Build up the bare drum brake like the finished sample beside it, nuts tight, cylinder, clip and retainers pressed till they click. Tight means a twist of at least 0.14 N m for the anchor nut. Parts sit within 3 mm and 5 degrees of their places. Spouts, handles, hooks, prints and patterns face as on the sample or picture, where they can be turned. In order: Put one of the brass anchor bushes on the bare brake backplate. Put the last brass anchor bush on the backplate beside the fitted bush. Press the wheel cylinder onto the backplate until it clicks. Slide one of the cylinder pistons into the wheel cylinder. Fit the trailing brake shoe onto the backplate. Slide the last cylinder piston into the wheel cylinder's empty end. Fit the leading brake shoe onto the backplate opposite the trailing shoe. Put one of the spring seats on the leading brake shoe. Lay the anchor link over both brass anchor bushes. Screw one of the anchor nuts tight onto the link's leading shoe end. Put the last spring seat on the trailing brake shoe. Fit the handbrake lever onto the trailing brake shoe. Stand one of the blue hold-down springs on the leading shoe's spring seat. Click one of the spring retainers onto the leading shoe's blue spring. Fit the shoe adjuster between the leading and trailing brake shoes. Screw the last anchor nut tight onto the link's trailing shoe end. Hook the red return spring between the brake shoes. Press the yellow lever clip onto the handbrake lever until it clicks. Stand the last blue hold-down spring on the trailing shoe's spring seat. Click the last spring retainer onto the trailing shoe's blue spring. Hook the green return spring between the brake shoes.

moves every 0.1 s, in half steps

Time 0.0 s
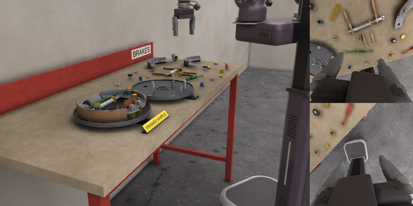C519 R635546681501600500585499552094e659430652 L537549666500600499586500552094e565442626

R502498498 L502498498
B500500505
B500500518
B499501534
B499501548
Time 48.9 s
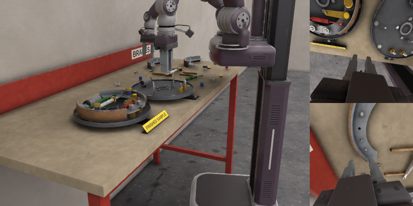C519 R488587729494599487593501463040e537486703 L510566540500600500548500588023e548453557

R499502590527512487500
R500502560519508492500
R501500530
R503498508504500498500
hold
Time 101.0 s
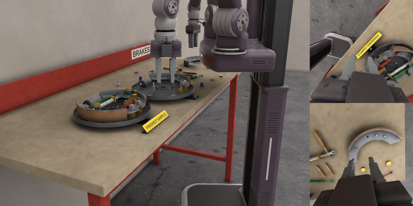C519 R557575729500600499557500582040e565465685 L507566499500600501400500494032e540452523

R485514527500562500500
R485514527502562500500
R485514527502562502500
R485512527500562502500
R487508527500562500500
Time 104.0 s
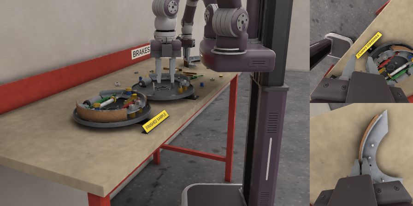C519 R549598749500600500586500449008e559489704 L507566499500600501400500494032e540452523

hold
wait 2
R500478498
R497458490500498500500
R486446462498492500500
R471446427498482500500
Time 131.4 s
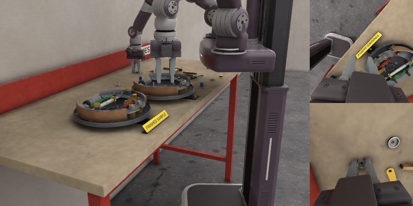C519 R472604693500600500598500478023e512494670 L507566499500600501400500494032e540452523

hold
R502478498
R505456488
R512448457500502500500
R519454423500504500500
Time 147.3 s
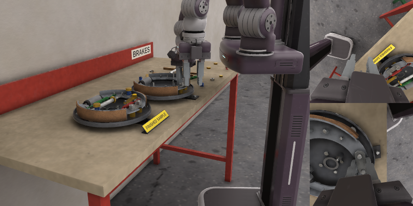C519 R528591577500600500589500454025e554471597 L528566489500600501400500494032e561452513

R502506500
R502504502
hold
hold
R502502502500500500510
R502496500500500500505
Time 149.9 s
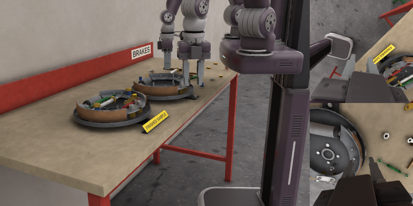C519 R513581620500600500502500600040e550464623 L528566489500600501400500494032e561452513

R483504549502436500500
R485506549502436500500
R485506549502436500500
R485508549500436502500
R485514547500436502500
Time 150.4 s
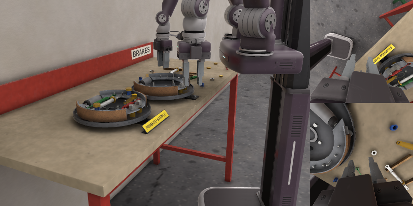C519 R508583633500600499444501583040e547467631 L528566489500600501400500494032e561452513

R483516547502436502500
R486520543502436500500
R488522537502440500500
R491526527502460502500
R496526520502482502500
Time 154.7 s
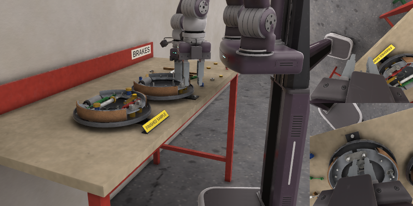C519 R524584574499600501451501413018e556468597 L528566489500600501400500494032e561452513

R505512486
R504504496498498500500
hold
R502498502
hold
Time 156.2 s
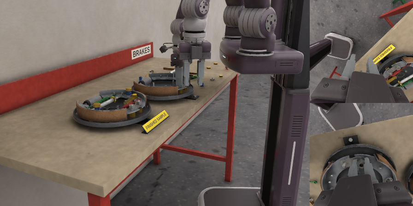C519 R525589572501600500455501411018e553472595 L529566489500600501400500494032e561452513

R500508502
R500498502
hold
hold
hold
hold
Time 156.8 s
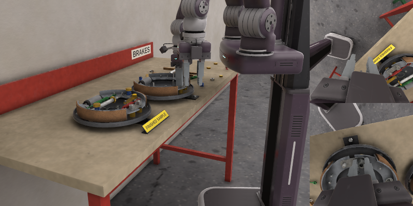C519 R525589572501600500455500411018e553472595 L528566489500600501400500494032e561452513

hold
R500498502502548500500
R500500502502598500500
R500500502500614500500
R498500502500614500500
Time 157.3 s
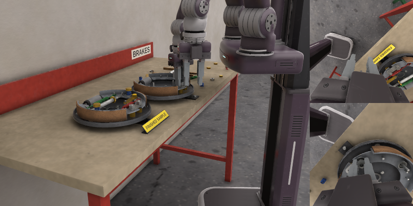C519 R525589572501600500408500460018e553472595 L529566489500600501400500494032e561452513

R498500502502614498500
R498500502500614498500
R498500502500614500500
R498500502500616500500
R498500502500616498500
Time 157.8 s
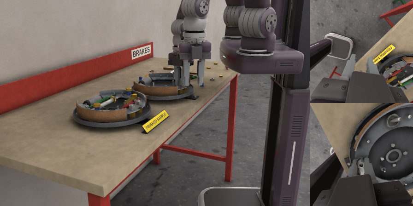C519 R525589572500600500422500563018e553472594 L529566489500600501400500494032e561452513

R498500502500616498500
R498500502500614498500
R498500502500614500500
R498500502500616500500
R498500502500616498500
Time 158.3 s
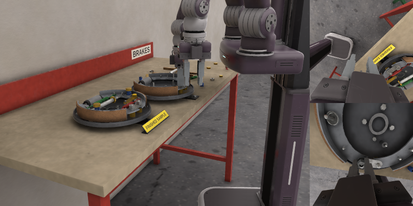C519 R525589572501600500520500598018e553472594 L529566489500600501400500494032e561452513

R496500504500614498500
R498500504500616500500
R498500504502616500500
R498500504502614500500
R498500504500614500500
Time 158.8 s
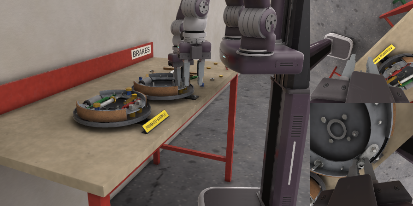C519 R525589572501600500596499527018e553472594 L529566489500600501400500494032e561451513

R498500504500616500500
R498500504502616500500
R498500504502606498500
R498500504500566498500
R498500504500524500500
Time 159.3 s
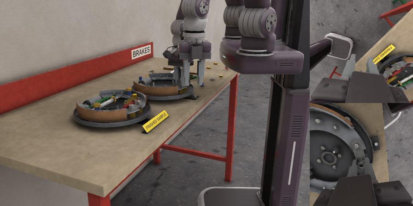C519 R525589572501600500585499447018e553472594 L529566489500600501400500494032e561451513

hold
hold
R500500502
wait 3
R502498502
hold
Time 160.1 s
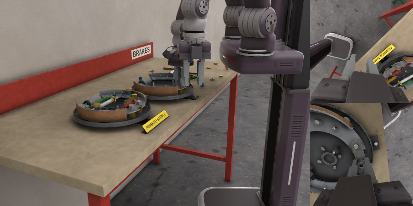C519 R525589572501600500584500446018e553472594 L528566489500600501400500494032e561452513

hold
hold
R500498502500500500510
hold
hold
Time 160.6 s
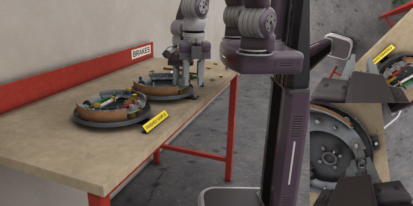C519 R525589572501600500584500446028e553472594 L528566489500600501400500494032e561452513

hold
hold
R502500502500470500500
R502500502500422500500
R502498504500394500500
R502498502500388500500
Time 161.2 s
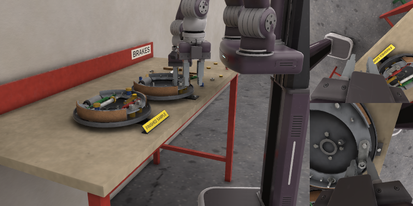C519 R524589572501600501600499493028e553472594 L528566489500600501400500494032e561452513

R502498502498388500500
R502498502498388500500
R502498502500386502500
R502498502500386502500
R502498500498386500500
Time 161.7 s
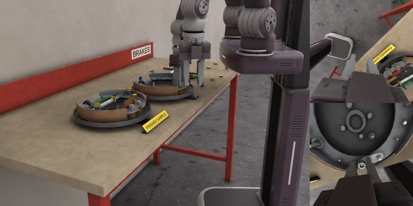C519 R524589572500600501553499585028e553472594 L528566489500600501400500494032e561452513

R502498500500386500500
R502498502500388500500
R502498502500388500500
R500498502500386500500
R502498502500386500500
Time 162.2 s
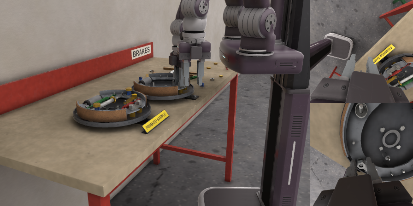C519 R524589572501600501449500586028e553472594 L528566489500600501400500494032e561452513

R502498502498386500500
R502498502498386500500
R502498502500388502500
R502498502500388502500
R502498502500386500500
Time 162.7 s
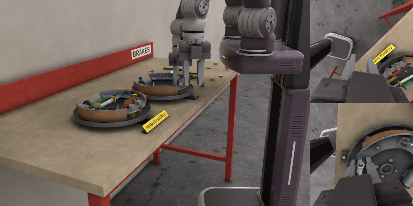C519 R524589572501600501400501495028e553472594 L528566489500600501400500494032e561452513

R502498500500386500500
R502498500498388500500
R502498502498388500500
R502498502500386502500
R502498502500386502488
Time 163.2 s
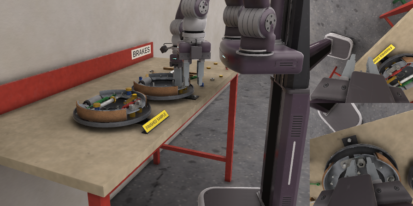C519 R524589572501600501459501409028e553472594 L528566489500600501400500494032e561452513

R502498502498418500500
R502498502498464500500
hold
hold
R502498502500532500500
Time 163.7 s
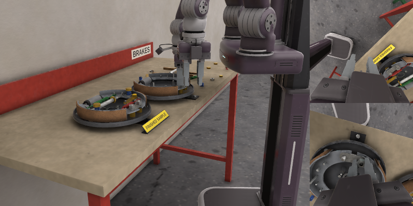C519 R524589572501600500496500400019e553472595 L528566489500600501400500494032e561452513

R502498502502578500500
R502498502502604500500
R502498502500612500500
R502498500500614500500
R502498500500614500500
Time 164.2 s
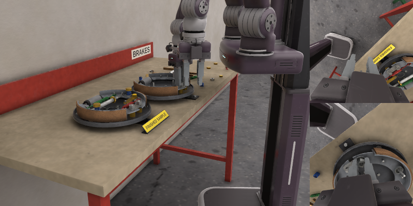C519 R525589572501600501417501444019e553472595 L528566489500600501400500494032e561452513

R500498500500612500500
R500498500500612500500
R498498500500614500500
R498498500500614500500
R498498500500614500500
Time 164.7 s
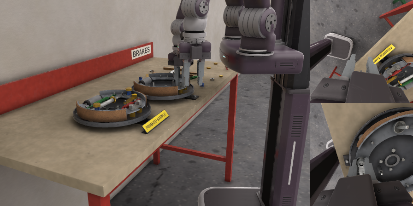C519 R525589572501600501412501548019e553472594 L529566489500600501400500494032e561452513

R496498500500614500500
R496498500500614500500
R496498502500614502500
R496498502500612502500
R496498502500612502500
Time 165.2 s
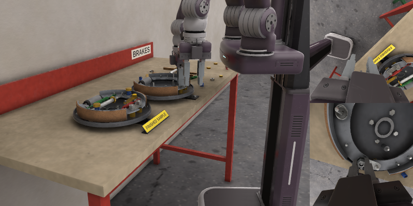C519 R525589572501600501502499600019e553472594 L529566489500600501400500494032e561452513

R496498502500614500500
R496498504500614500500
R496498504502614502500
R496498504502614502500
R495498506500612500500
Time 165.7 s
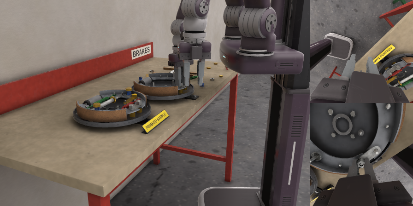C519 R525589571501600501584499554019e553472594 L529566489500600501400500494032e561451513

R497498506500612500500
R497498506502614500500
R497498506502614500500
R497498506502582500500
R499498506502536500500
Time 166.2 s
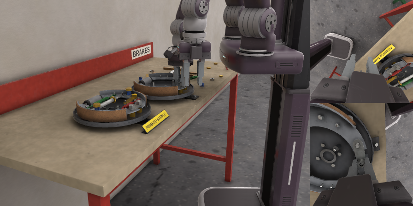C519 R525589571501600500586499449019e553472594 L529566489500600501400500494032e561451513

hold
hold
R502498502500500500500
hold
hold
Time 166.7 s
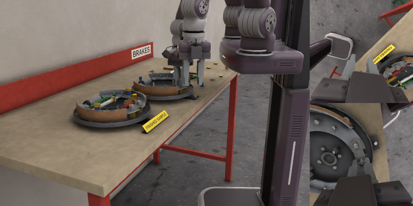C519 R525589571501600500584499445019e553472594 L528566489500600501400500494032e561451513

hold
R500498502500498500509
hold
R502500502500500500500
hold
R502498502500494500500
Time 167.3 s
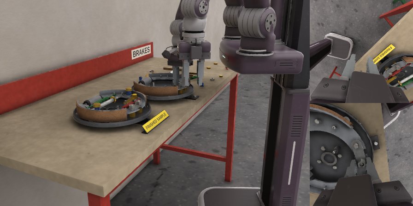C519 R525589572502600500584499446028e553472594 L528566489500600501400500494032e561452513

R502498504502456502500
R502498504500412502500
R502498502500392500500
R502498502500388500500
R502498502498386500500
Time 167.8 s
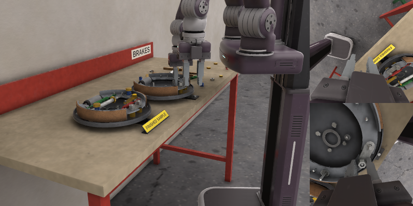C519 R524589572501600501598499520028e553472594 L528566489500600501400500494032e561452513

R502498502498386500500
R502498502498386502500
R502498502500386502500
R502498502500386500500
R502498502500388500500
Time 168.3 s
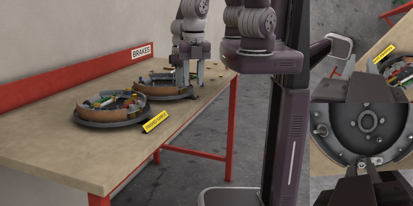C519 R524589572501600500527499596028e553472594 L528566489500600501400500494032e561452513

R502500502500388500500
R502500502500386500500
R502498500498386500500
R502498500498388500500
R502498502500388502500
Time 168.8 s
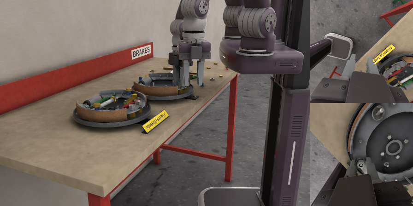C519 R524589572501600500435501576028e553472594 L528566489500600501400500494032e561452513

R502498502500386502500
R502498502500386500500
R502498502500386500500
R502498502500386500500
R502498502498388502500
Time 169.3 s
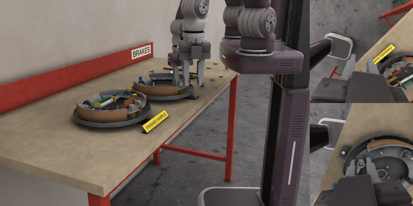C519 R524589572501600501406501466028e553472594 L528566489500600501400500494032e561452513

R502500502498388502500
R502500502500386500500
R502498500500386500500
R500498500498392502487
R502498502500432502500
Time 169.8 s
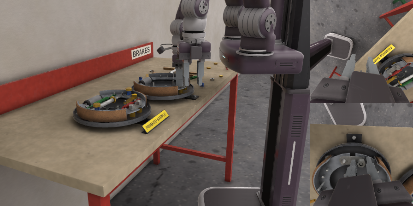C519 R524589572501600500485500401028e553472594 L528566489500600501400500494032e561452513

R502498502500476500500
hold
R504498502500506500500
R504498502500544500500
R504498502500588500500
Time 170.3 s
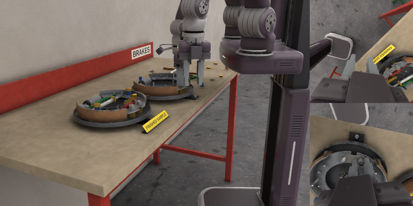C519 R524589572501600500482501402018e553472594 L528566489500600501400500494032e561452513

R502498502500610500500
R502498500500614500500
R502498500500614500500
R502498500500614498500
R500498498500614498500
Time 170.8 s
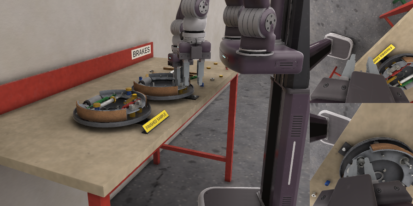C519 R525589572501600500405501470018e553472595 L528566489500600501400500494032e561452513

R500498498500614500500
R498498498500614500500
R498498498500612500500
R496498498500612500500
R496498500500614500500
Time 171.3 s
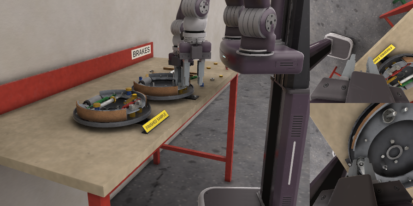C519 R525589572502600501429500571018e553472594 L529566489500600501400500494032e561452513

R494498499500614502500
R494498499500614502500
R494498501500614502500
R494498501500614502500
R494498503500614502500
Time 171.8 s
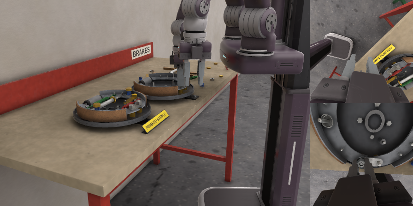C519 R525589572501600500530499595018e553472594 L529566489500600501400500494032e561452513

R494498503502614500500
R493498505502614500500
R495498506502614502500
R495498506502614502500
R495498508502614500500
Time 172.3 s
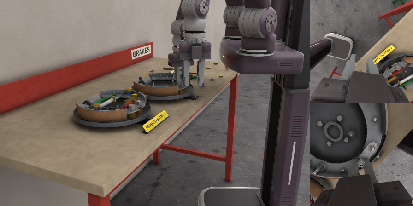C519 R525589571501600500599499517018e553472594 L529566489500600501400500494032e561451513

R497498508502614500500
R497498508502608500500
R499498508502570500500
R499498506502526500500
hold
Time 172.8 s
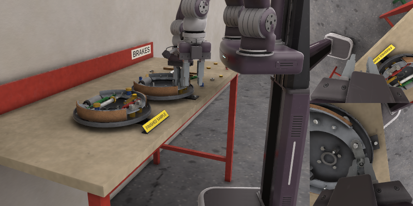C519 R525589571501600500583499445018e553472594 L528566489500600501400500494032e561451513

hold
R502498502500500500500
hold
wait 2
R502498502500500500500
hold
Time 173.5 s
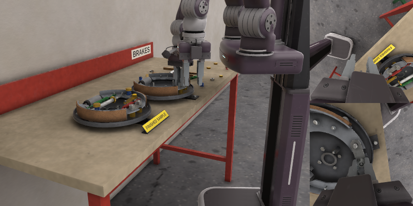C519 R525589571501600500583499444018e553472594 L528566489500600501400500494032e561452513

hold
hold
hold
R502498502500500500510
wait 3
R502498502500472500500
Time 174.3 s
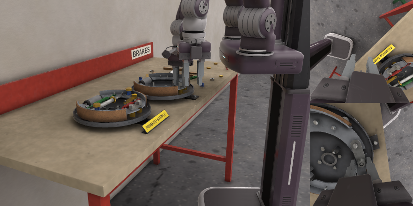C519 R525589571501600500583499444028e553472594 L528566489500600501400500494032e561452513

R502498504500426500500
R501500506500396500500
R502500504500386502500
R502498502500386502500
R502498502500388500500
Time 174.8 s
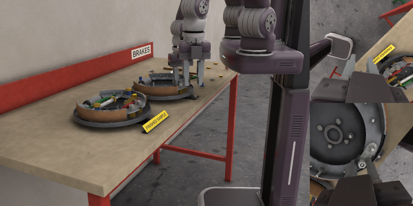C519 R524589572501600501598499522028e553472594 L528566489500600501400500494032e561452513

R502498502500388500500
R502498502498386500500
R502498500498386500500
R502498502500386500500
R502498502500386500500
